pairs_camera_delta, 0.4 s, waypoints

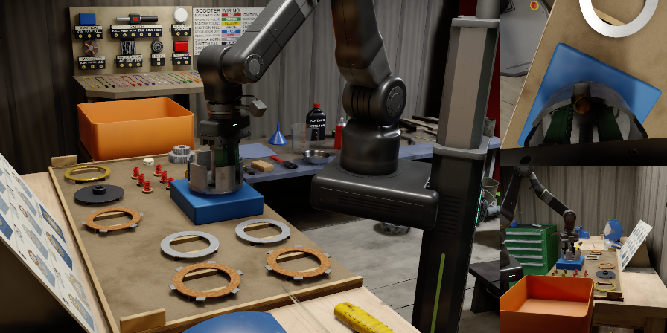R -44 17 1152, 5 96 27, -57 25 -78, 24. Base. Camera 1357, 2 -95 -32

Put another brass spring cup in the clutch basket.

position x=+0 y=-36 z=-11 rotation rx=+0.1 ry=+0.0 rz=+0.1
